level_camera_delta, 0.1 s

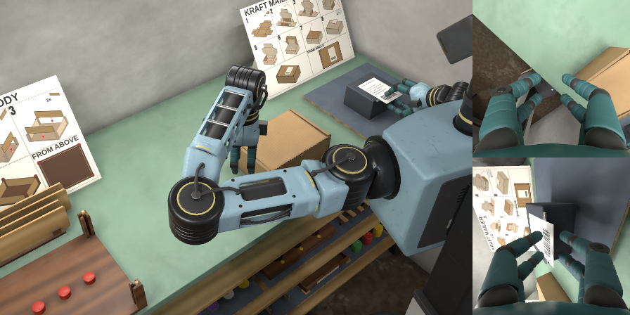R 476 919 1237, -54 50 68, 31 87 -39, 24, tips 19 -20 131, 19 20 131, -19 20 131, -19 -20 131. L 18 812 845, 0 100 0, 9 0 100, 30, tips 19 23 131, 19 -23 131, -19 -23 131, -19 23 131. Base. Camera 1808, 0 69 73, 100 0 0

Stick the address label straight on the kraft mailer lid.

R500500500500500500493t500506500i500495500m500495500r500506500 L500500500500500500501t500500500i500500500m500500500r500500500 B500500500
